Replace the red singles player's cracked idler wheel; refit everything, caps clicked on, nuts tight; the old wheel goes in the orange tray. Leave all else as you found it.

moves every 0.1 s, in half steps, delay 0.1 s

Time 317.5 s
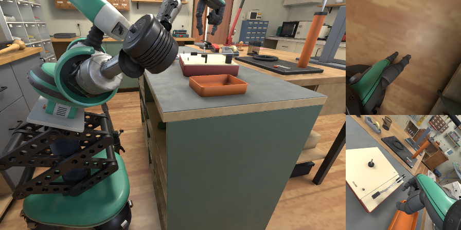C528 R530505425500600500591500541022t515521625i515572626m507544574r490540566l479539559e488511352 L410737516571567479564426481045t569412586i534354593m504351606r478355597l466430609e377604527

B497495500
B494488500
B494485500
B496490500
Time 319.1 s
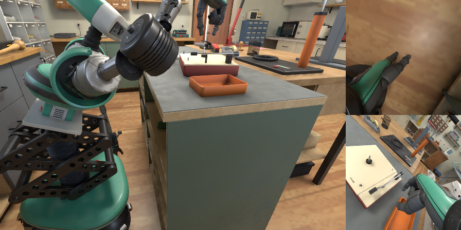C528 R530505420500600500591500541022t515521625i515572626m507544574r490540566l479539559e488511347 L408737510571567480565426483045t569412586i534354593m504351606r478355597l466431609e376604521

L484500494498496501500
L485500496498496501500
L485502496498496501500
L487502495498496501500
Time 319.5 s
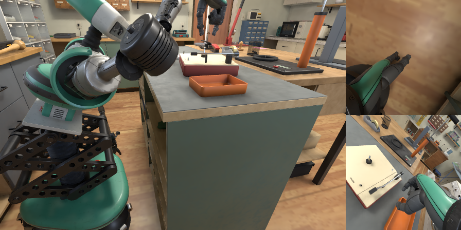C528 R530505420500600500591500541022t515521625i515572626m507544574r490540566l479539559e488511347 L404738509571568482567427486045t569412586i534354593m504351606r478355597l466431609e374604520

L489500495
L494500499498498501500
hold
hold
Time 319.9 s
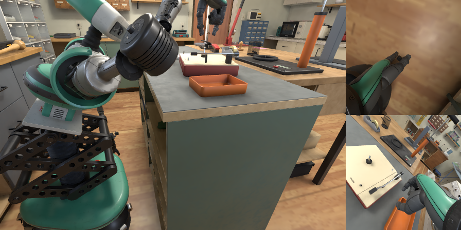C528 R530505420500600500591500541022t515521625i515572626m507544574r490540566l479539559e488511347 L402738509571568482567427488045t569412586i534354593m504351606r478355597l466431609e373604520

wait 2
L504500499500498500500
L512502499500496500500
L514504500498496501500
L516504501498496501500
